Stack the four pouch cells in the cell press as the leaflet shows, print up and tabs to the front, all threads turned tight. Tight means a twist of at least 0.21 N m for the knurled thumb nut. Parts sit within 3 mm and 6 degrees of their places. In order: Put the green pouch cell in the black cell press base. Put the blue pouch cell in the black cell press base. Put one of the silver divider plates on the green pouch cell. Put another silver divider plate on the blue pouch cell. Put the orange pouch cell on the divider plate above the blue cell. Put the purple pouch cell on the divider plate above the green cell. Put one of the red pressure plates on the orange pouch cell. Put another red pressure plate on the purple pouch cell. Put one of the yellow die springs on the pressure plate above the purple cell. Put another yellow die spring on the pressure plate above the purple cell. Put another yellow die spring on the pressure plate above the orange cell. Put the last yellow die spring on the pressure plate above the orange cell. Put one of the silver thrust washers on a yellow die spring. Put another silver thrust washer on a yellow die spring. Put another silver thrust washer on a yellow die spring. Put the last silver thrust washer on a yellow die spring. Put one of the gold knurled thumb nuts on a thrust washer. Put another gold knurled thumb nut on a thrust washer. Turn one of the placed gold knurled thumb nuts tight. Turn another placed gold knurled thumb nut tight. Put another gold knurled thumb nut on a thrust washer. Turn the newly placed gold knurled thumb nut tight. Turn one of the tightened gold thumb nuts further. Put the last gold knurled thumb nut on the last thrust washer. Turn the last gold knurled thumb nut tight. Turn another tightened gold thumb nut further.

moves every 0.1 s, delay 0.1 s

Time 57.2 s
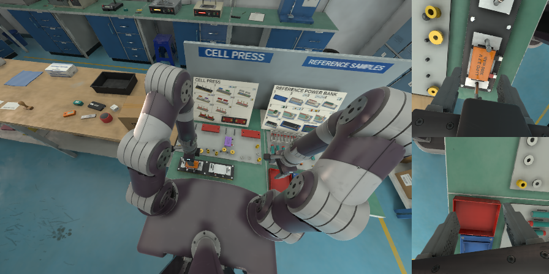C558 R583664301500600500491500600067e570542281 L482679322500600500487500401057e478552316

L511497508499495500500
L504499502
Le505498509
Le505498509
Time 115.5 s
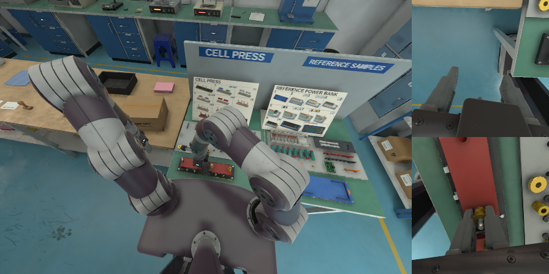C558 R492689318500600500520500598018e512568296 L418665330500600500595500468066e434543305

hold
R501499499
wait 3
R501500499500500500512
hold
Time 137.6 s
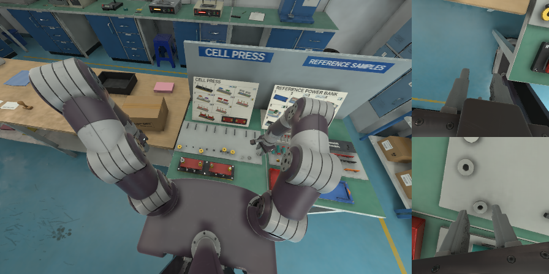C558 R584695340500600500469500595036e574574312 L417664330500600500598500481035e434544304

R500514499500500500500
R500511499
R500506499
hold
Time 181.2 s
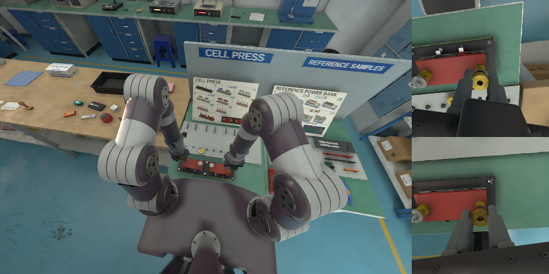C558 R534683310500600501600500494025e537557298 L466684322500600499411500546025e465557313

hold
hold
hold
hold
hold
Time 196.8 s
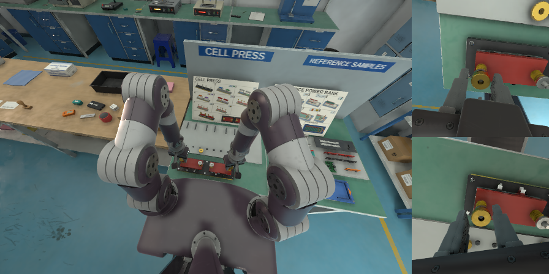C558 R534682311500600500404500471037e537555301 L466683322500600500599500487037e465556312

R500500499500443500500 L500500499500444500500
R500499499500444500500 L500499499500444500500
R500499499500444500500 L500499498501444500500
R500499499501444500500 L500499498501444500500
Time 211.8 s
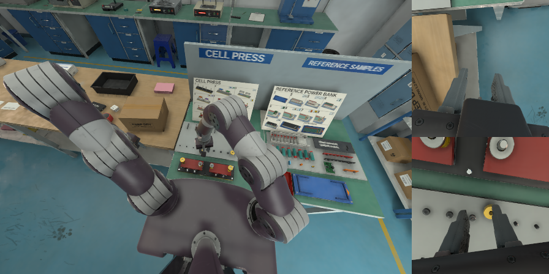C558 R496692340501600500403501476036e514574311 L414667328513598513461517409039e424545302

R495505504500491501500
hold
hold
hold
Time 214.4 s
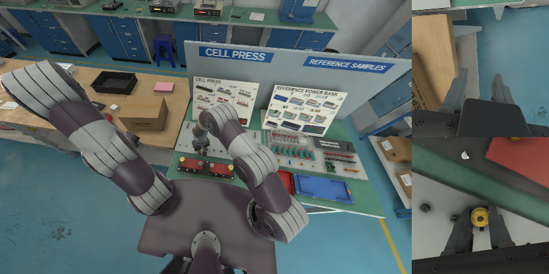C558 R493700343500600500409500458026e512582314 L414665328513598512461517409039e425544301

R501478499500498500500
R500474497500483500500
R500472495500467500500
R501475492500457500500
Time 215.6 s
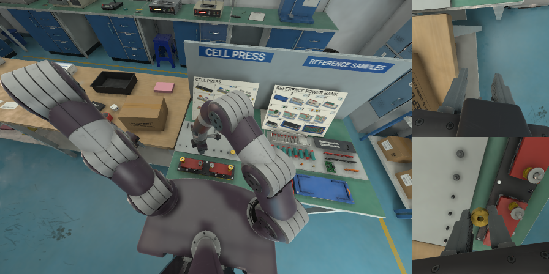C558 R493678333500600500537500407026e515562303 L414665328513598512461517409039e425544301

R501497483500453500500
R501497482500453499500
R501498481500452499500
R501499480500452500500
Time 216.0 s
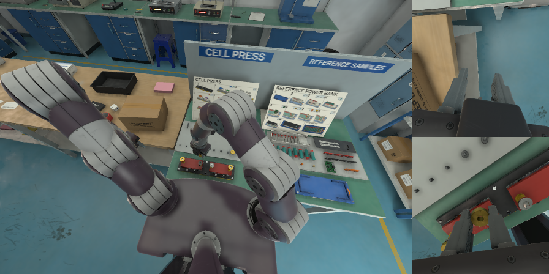C558 R493677326500600500589500455026e514559299 L414665328513598512461517409039e425544301

R501501479499454500500
R501501479499458500500
R501501479500465500500
R501500486500480500500
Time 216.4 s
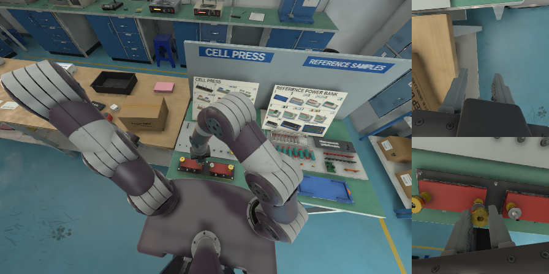C558 R493678317500600500597500522026e513557295 L414665328513598512461517409039e425544301

hold
hold
hold
hold
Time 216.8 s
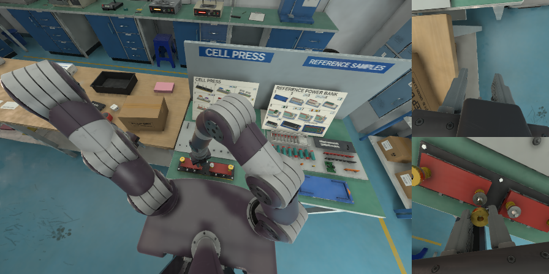C558 R493678314501600500592500539026e512557294 L414665328513598512461517409039e425544301

R501500500
R500500501
R500500503
R500501504
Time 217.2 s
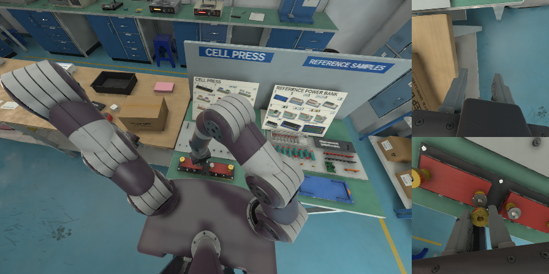C558 R493678315501600500592500539026e512557294 L414665328513598512461517409039e425544301

R500502504500501501500
R499501504
R499501503
R500502502
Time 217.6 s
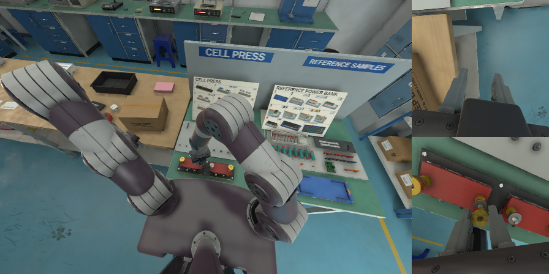C558 R492679317500600500592500538026e512558295 L414665328513598512461517409039e425544301

R501503502
R501503501
R501504500
R501504499
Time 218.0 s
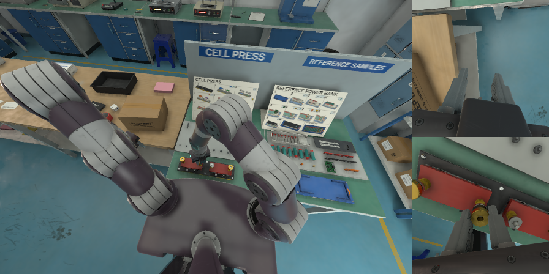C558 R492681318500600499592500538026e512559297 L414665328513598512461517409039e425544301

R501503499
R501502499
hold
hold
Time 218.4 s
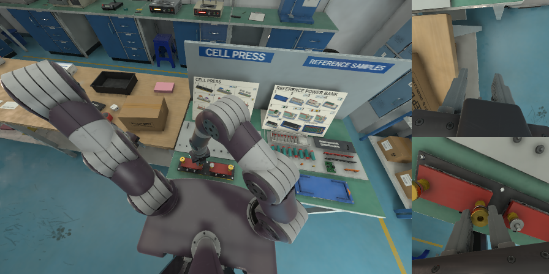C558 R492682318500600500592500538026e511561297 L414665328513598512461517409039e425544301

R502500499500525500500
R502500499500550500500
R502500499500559500500
R502500499500559500504
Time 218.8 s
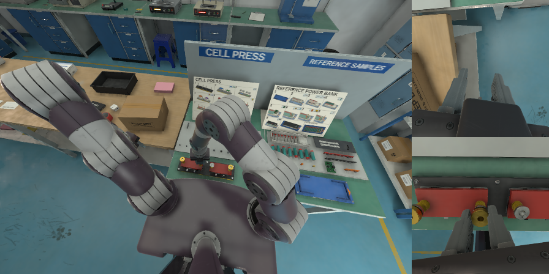C558 R493682318499600500600501491025e512561297 L414665328513598512461517409039e425544301

R502500498500559500500
R502500498500560500500
R501500498500559501500
R501500498500559501500
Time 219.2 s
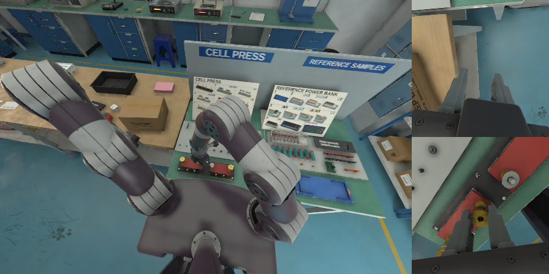C558 R493682318500600500555500416025e512561297 L414665328513598512461517409039e425544301

R501500498500559501500e497500503 Le499501500
R501500498500559500500
R501500498500559500500
R501500498500559501500
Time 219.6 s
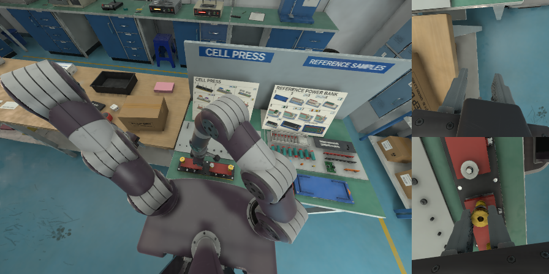C558 R493682317500600501469501405025e511560297 L414665328513598512461517409039e425544301

R501500498500559501500
R501500499500559501500
R501500499499559501500
R500500499500559501500
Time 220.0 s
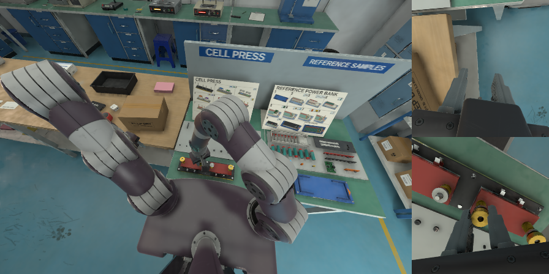C558 R493682317501600501406501465025e511560297 L414665328513598512461517409039e426544301

R500500499500559501500
R501500499500559501500
R501500499500559501500
R501500499500559501500
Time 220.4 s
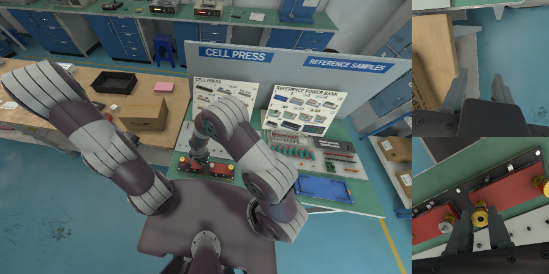C558 R492682317501600500414501551025e511561297 L414665328513598512461517409039e425544301

R501500499500559501500
R501500499500559500500
R501500500500559500500
R501500499501557500500
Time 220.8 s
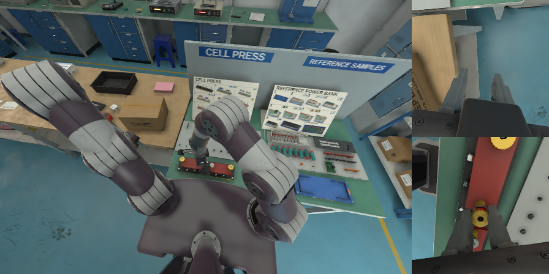C558 R492682318500600499487501599025e511561297 L414665328513598512461517409039e425544301

R501500499501548500500
R501500499500536500512
R501500499500520500500
hold
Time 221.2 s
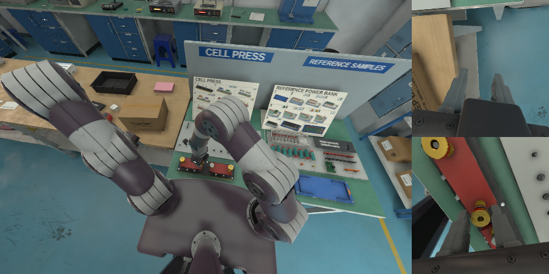C558 R492682317500600499549501587037e511561297 L414665328513598512461517409039e425544301

hold
R501499499500496500500
R501499499500476500500
R501499500500454500500
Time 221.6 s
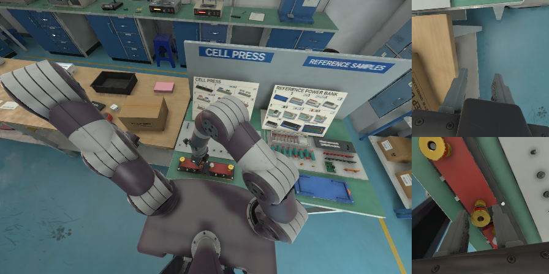C558 R492682318500600499545501589037e511561297 L414665328513598512461517409039e425544301

R501500499500444500500
R501500499500443500500
R501499499500443500500
R501499499500443500500
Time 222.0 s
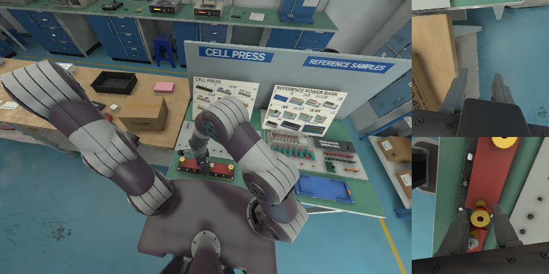C558 R492682318501600500464501593037e511561297 L414665328513598512461517409039e425544301

R501499499500443500500
R501499499500443500500
R501499499500443500500
R500499500500443500500
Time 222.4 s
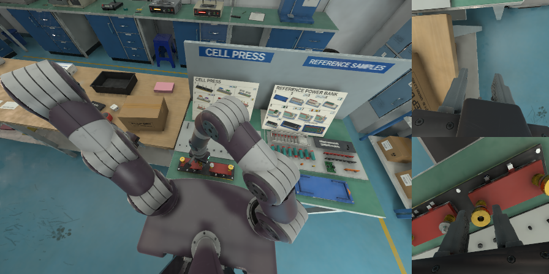C558 R493682318501600500406501534037e511561297 L414665328513598512461517409039e425544301

R500499500500443500500
R501500499500443500500e497499503 Le499501500
R501500499500443500500
R501500499500443500500
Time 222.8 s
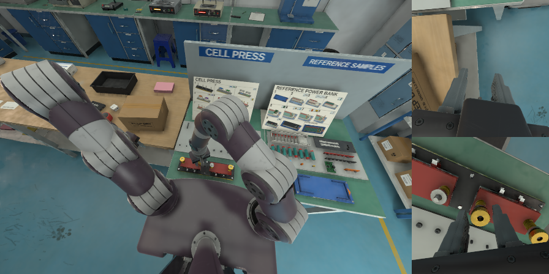C558 R492682318500600500413500450037e511561297 L414665328513598512461517409039e425544301

R501499499500443500500
R501499499500443500500
R501499499501443500500
R501499499501443500500
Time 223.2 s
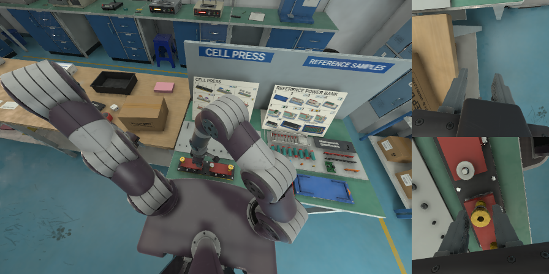C558 R492682318499600500482500402037e511561298 L414665328513598512461517409039e425544301

R501499499500443499500
R501500499500443499500
R501500498500443500500
R501499498500443500500
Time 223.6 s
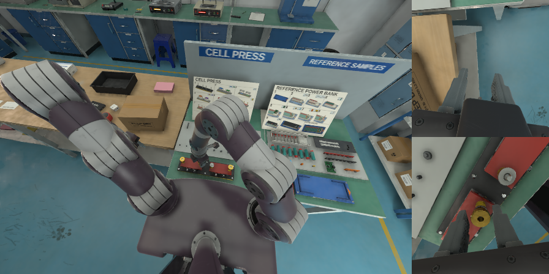C558 R492683318500600500564500423037e511561298 L414665328513598512461517409039e425544301

R501499499500443500500
R501499499500443500500
R501499499501443500500
R501499500501447501484
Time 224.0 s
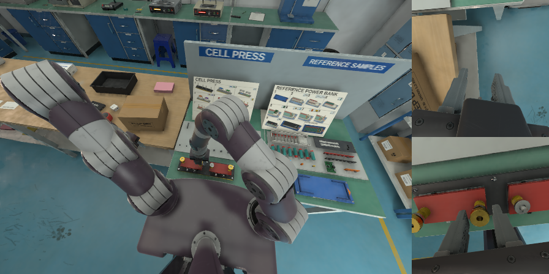C558 R493682317500600499600500499037e511561298 L414665328513598512461517409039e425544301

R501499499500467500500
R501499499500489500500
R502499499500498500493
hold
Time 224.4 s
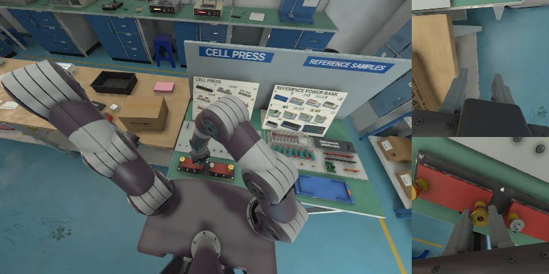C558 R493682318500600500592500538025e511561297 L414665328513598512461517409039e425544301

hold
R502499499500526500500
R502499499500551500500
R502500499500559500500
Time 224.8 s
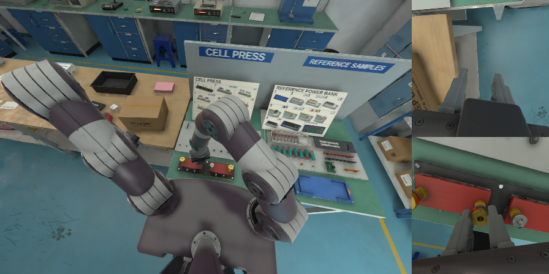C558 R493682318500600500599500514025e511561297 L414665328513598512461517409039e426544301

R502500499500559501500
R502500499500561501500
R502499499500561500500
R502499499500560500500
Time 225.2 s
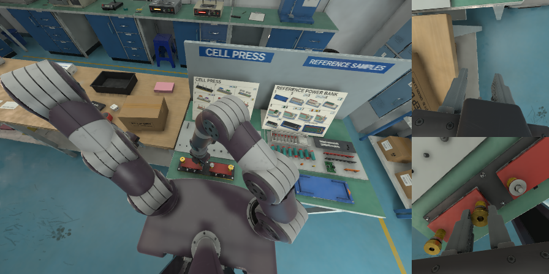C558 R493682318500600500573500431025e511561297 L414665328513598512461517409039e426544301

R502499498500560501500 L501498499
R502499498500560501500
R502499498500560500500
R502499498499560500500
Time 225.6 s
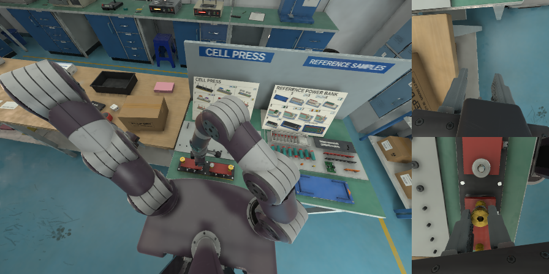C558 R493682317500600501492501400025e511561297 L414665328513598512461517409039e426543301

R502500498499560500500
R502500498500561500500e497499503 Le499500500
R502500498500560500500
R502499498500560501500
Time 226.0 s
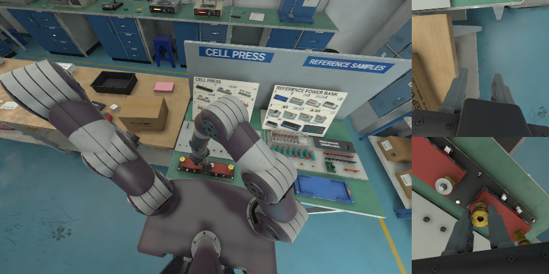C558 R493683318500600501417501444025e511561297 L414665328513598512461517409039e426543301

R502500498500560501500
R502500498499561501500
R502500498499560501500
R502500498500560500500
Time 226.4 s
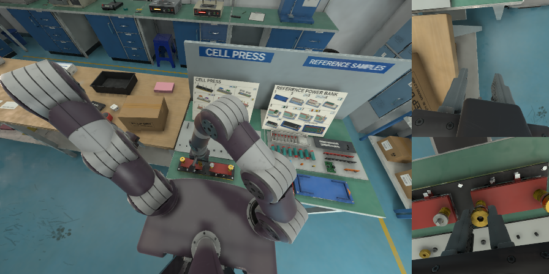C558 R493683318500600500405500530025e511561297 L414665328513598512461517409039e426543301

R502500498500560500500
R502500498500560500500
R501500498500560500500
R501500498500560500500
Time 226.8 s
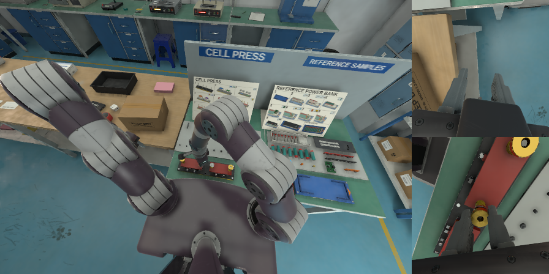C558 R493683317501600500464500593025e511561297 L414665328513598512461517409039e426543301

R501500498500558501500
R501500499500549501500
R502499499500538500512
R502499499500521500500
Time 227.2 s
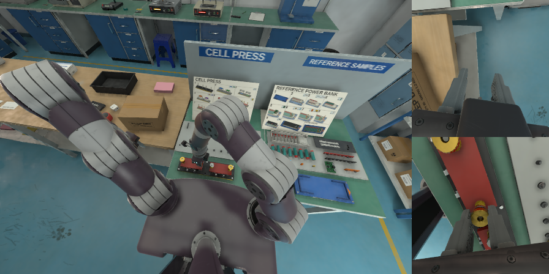C558 R492683318500600500540500591028e511561297 L414665328513598512461517409039e425544301

R501499499
hold
R500500499500496500500
R500500499500476500500
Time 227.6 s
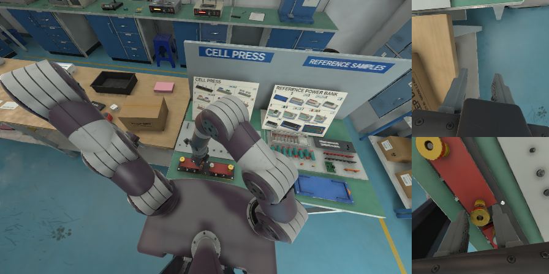C558 R493683317500600499550500586037e511561297 L414665328513598512461517409039e425544301

R501499499500454500500
R501499499500445500500
R501499499500443500500
R501499499500442500500
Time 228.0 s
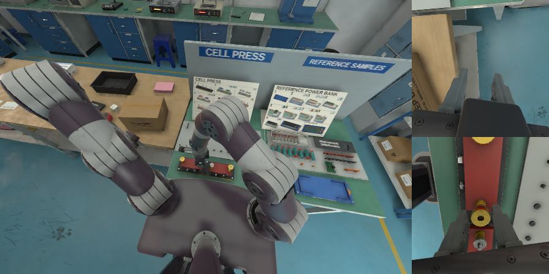C558 R493683317501600499486501599037e511561297 L414665328513598512461517409039e425544301

R500499499500443500500
R500499499500443500500
R501499499500443500500
R501500499500443500500
